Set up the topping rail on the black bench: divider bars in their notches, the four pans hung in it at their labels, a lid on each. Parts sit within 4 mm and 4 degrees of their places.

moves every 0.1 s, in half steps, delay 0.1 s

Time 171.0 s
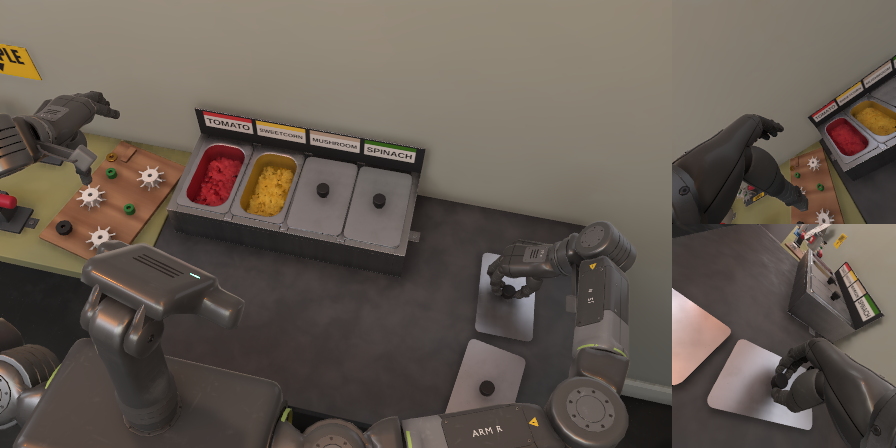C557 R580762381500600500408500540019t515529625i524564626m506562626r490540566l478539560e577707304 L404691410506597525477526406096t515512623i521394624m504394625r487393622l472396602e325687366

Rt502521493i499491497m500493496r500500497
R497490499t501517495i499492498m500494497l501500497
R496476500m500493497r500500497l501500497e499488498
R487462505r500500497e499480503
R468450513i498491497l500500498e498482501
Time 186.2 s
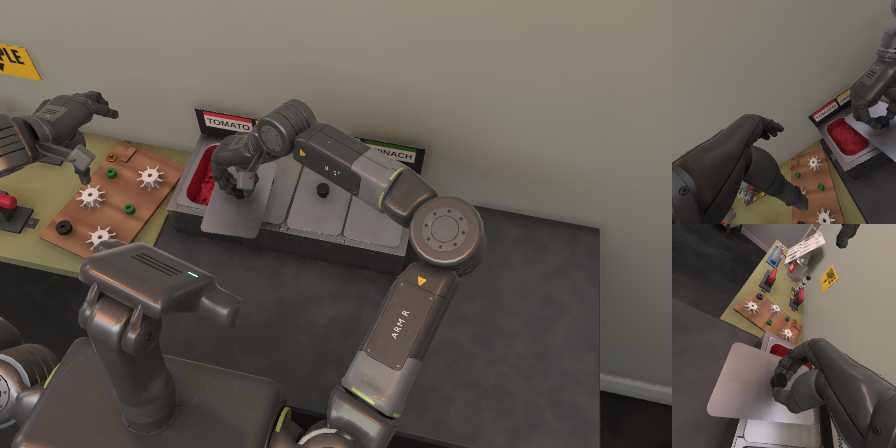C557 R450729420500600499410501543015t515531624i525562626m506560625r490543556l478541551e531679360 L403691410506597525477526406096t515512623i521394624m504394625r487393622l472396602e325687366

R429512575
R445524575501496502500
R469532565
R492532548
R504520528
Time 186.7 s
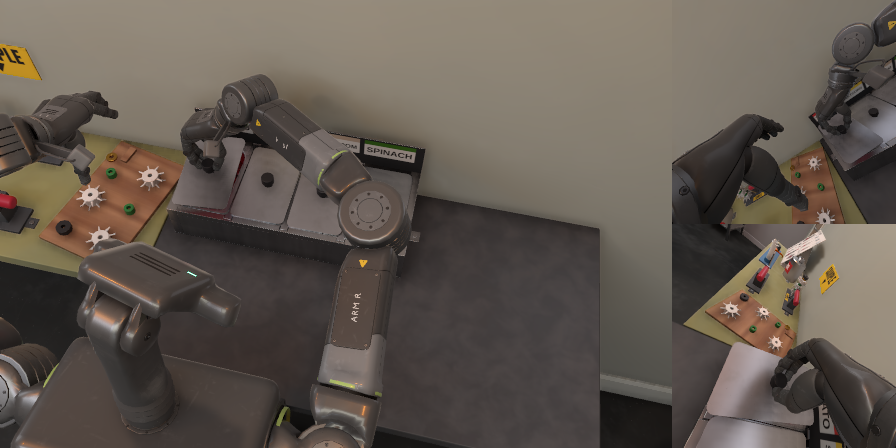C557 R437735437500600499409500541015t515531624i525563626m506560624r490543556l478541551e511688370 L403692411506597525477526406096t515512623i521394624m504394625r487393622l472396602e325687367

R505508509502500499500
hold
R503498496
hold
hold
hold
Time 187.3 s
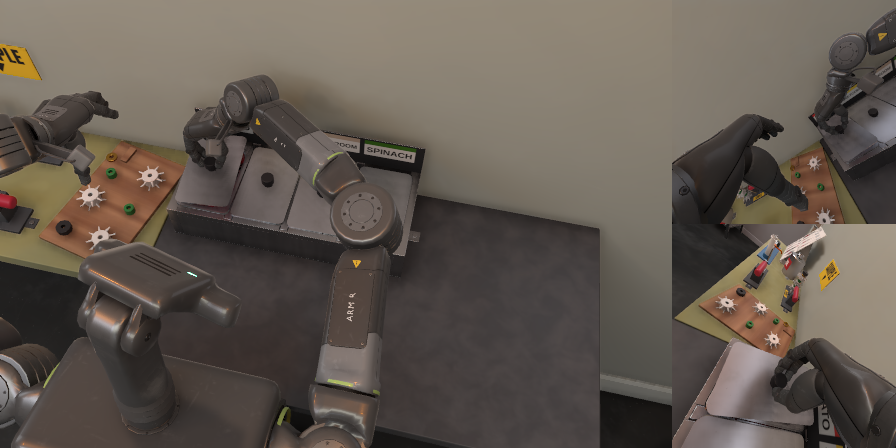C557 R438737439500600500409500541015t515531624i525563626m506560624r490543556l478541551e510689371 L403691410506597525477526406096t515512623i521394624m504394625r487393622l472396602e325687366

R503496496
R503496494
hold
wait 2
R502500499500502500500
R503504501500506500500
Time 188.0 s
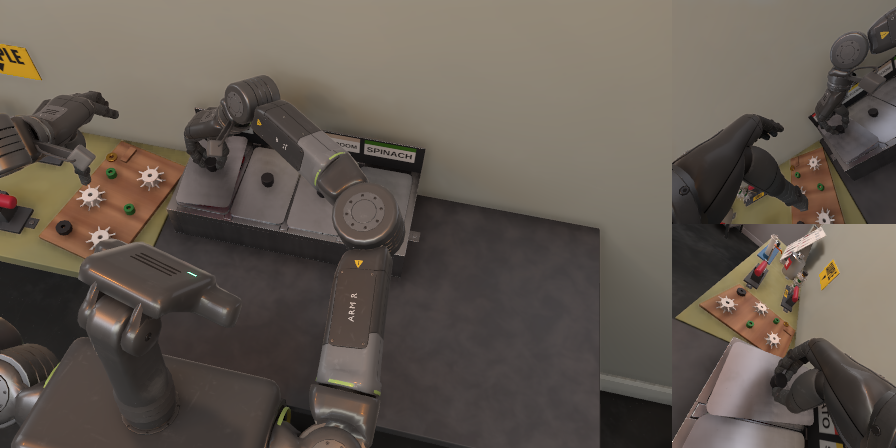C557 R438737438500600500409500541015t515531624i525563626m506560624r490543556l478541551e510689370 L403691410506597525477526406096t515512623i521394624m504394625r487393622l472396602e325687366

R504508503499512503500
R506510503499514503500i497484494m500494498
R505512502
R503514501
R501512497
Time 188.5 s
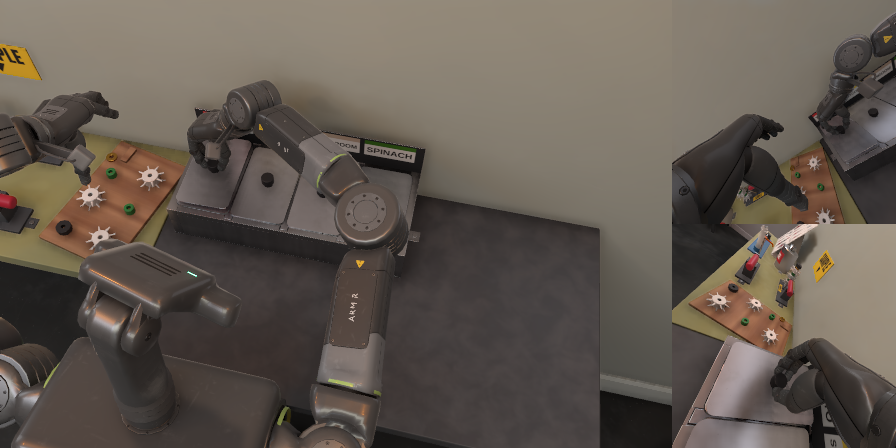C557 R439740439499600499412500548015t515531624i525562626m506560625r490543556l478541551e511690370 L403691410506597525477526406096t515512623i521394624m504394625r487393622l472396602e325687366

R501508497
R503502496
R502500495
R502500495
R503502496
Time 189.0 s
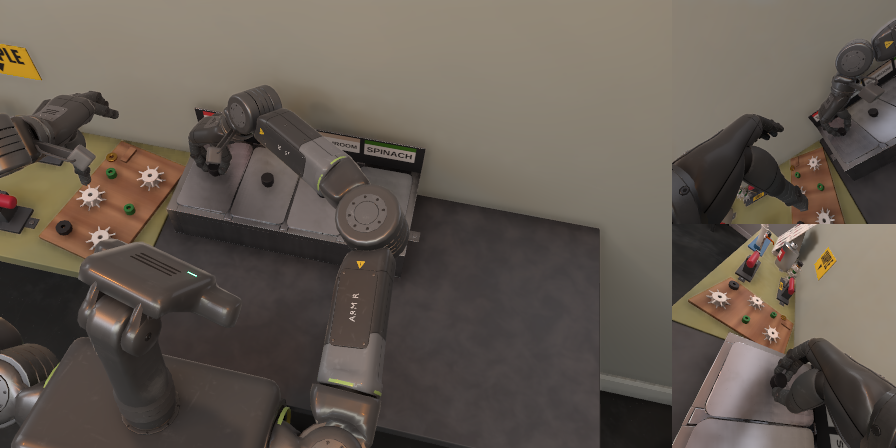C557 R439742439499600499412500548015t515531624i525562626m506560625r490543556l478541551e512690371 L403691410506597525477526406096t515512623i521394624m504394625r487393622l472396602e325687366

hold
hold
R501500497t502511497i498492498m500497499
R501498497t501500500i500499500m500499500
R501496497t500499500i500501500m500501500
Rt500499500i500502500m500502500
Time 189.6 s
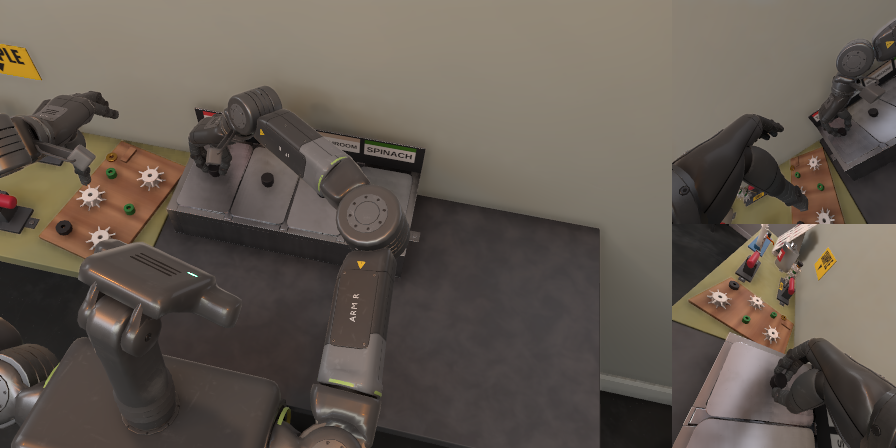C557 R439742439499600499412500548018t515529625i526563626m506560625r490543556l478541551e512691371 L403691410506597525477526406096t515512623i521394624m504394625r487393622l472396602e325687366

R501494497t500499500i500502500m500503500
R501490497t500498500i500503500m500503500
R501478497t500492499i499508499m500509500r500498504l500500502
R502466495i499508499m500509500r500499504l500499503
R507456480i499506499r500498507l501498506
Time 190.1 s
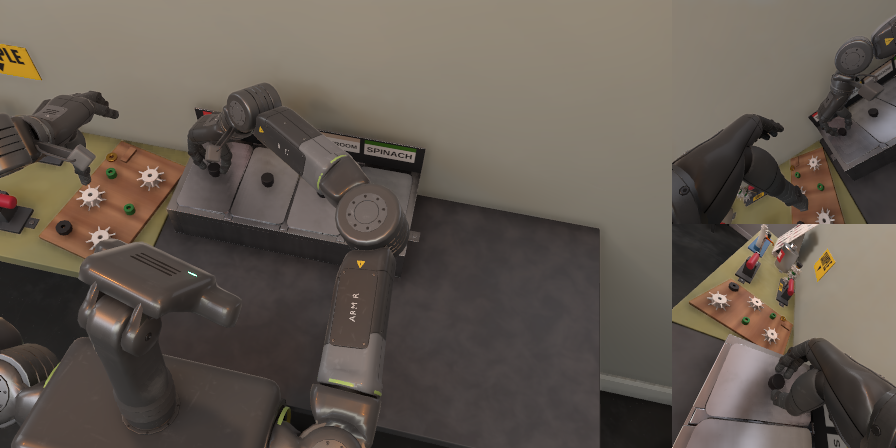C557 R439738439499600499412500548032t515523624i525571626m506569625r490542559l478541553e511689370 L403691410506597525477526406096t515512623i521394624m504394625r487393622l472396602e325687366

R513454461t500498500i499502500m501504500
R522460436r500500504l500500503
R531468415r500500502l500500502
R542472405r500500502l500500502
R549474405l501499502
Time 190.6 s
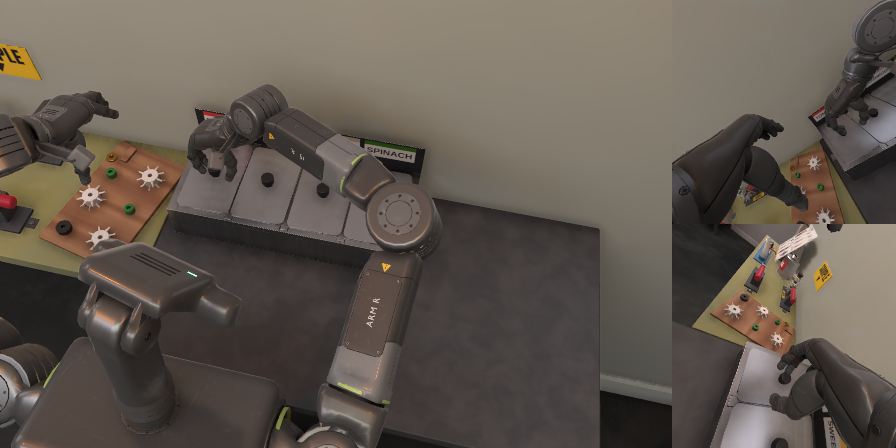C557 R445729423499600500412499548037t515521624i524573626m507573625r490541564l478540558e526678362 L403691410506597525477526406096t515512623i521394624m504394625r487393622l472396602e325687366

R556476411r500500502
R561478415r500499501
R565478415
R568478416
R569478417
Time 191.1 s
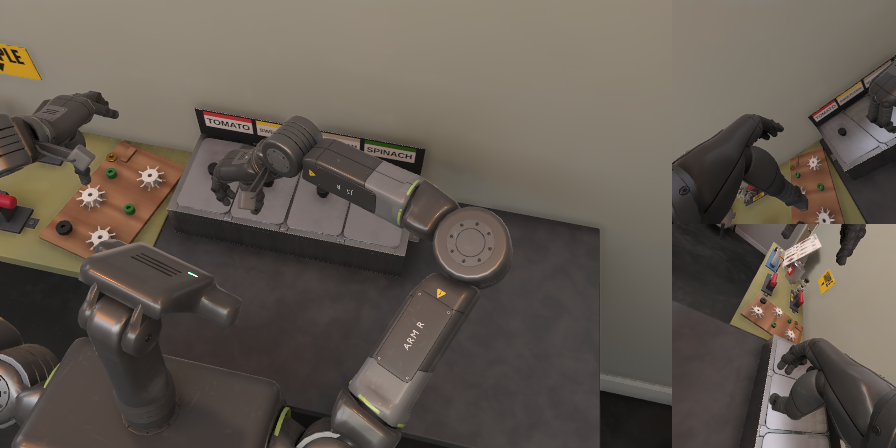C557 R460724401499600500412499548037t515521624i524573626m507573625r490540566l479539559e546672346 L403691410506597525477526406096t515512623i521394624m504394625r487393622l472396602e325687366

R567478418
R563478423
R558480430e549502430
R546484446
R532490462
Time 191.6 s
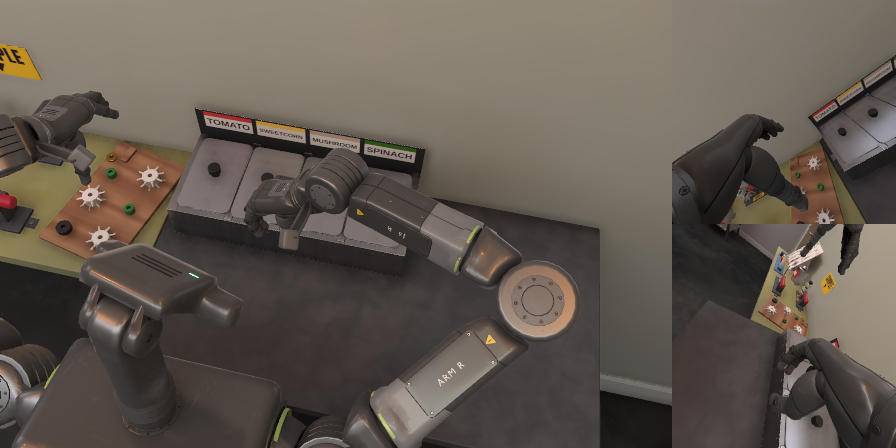C557 R474720384499600500412499548037t515521624i524573626m507573625r490540566l479539559e558672331 L403691410506597525477526406096t515512623i521394624m504394625r487393622l472396602e325687366

R515494481
R505496493
hold
hold
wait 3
R499498498
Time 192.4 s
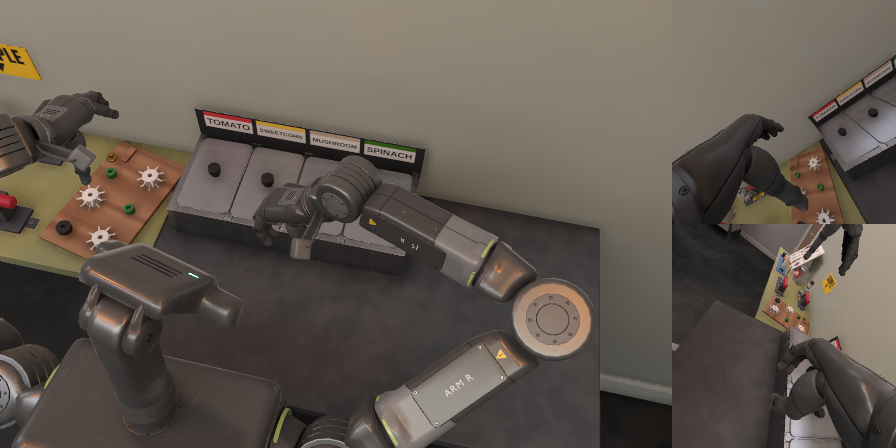C557 R477719381499600499412500548037t515521624i524573626m507573625r490540566l479539559e562673326 L403691410506597525477526406096t515512623i521394624m504394625r487393622l472396602e325687366

hold
hold
hold
hold
hold
hold
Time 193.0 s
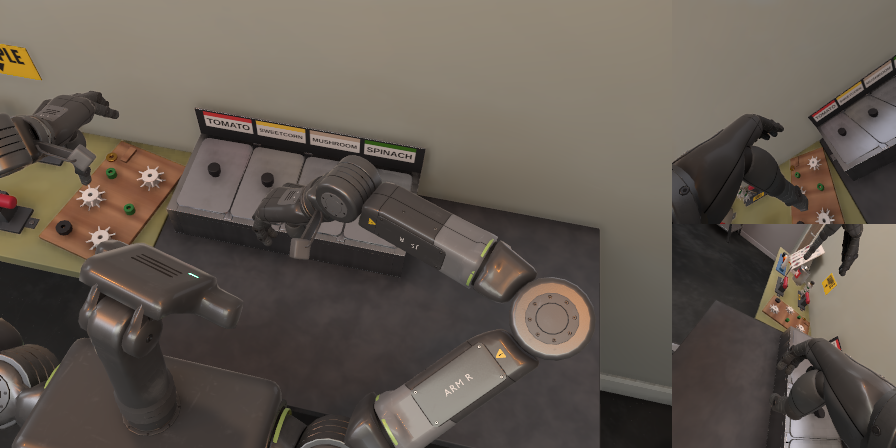C557 R477719381499600499412500548037t515521624i524573626m507573625r490540566l479539559e562673326 L403691410506597525477526406096t515512623i521394624m504394625r487393622l472396602e325687366

hold
hold
hold
hold
hold
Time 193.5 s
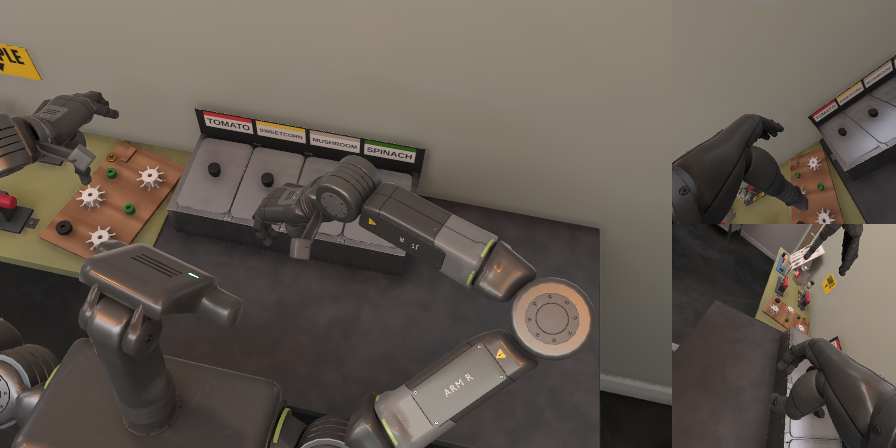C557 R477719381499600499412500548037t515521624i524573626m507573625r490540566l479539559e562673326 L403691410506597525477526406096t515512623i521394624m504394625r487393622l472396602e325687366

done
